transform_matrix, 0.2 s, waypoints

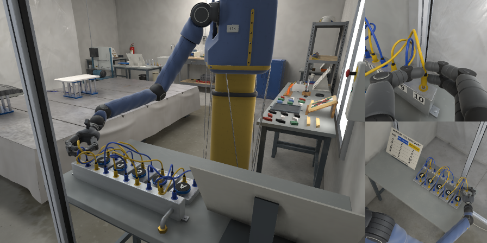R 803 -710 127, 97 14 -18, 14 -99 3, 1, tips 0 -15 159, 15 5 160, -15 12 160. Base. Camera 1641 -108 605, -93 -15 -34, -16 99 0
matrix: 0.173 0.144 0.974 0.803 0.059 -0.989 0.136 -0.710 0.983 0.034 -0.180 0.127; gripper: 0.001; thumb: 0.000 -0.015 0.159; index: 0.015 0.005 0.160; middle: -0.015 0.012 0.160
base: 0.000 0.000 0.000

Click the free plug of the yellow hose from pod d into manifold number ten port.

matrix: 0.172 0.144 0.974 0.805 0.059 -0.989 0.136 -0.710 0.983 0.034 -0.179 0.119; gripper: 0.000; thumb: 0.000 -0.006 0.154; index: 0.015 -0.001 0.156; middle: -0.015 0.005 0.156
base: 0.000 0.000 -0.001
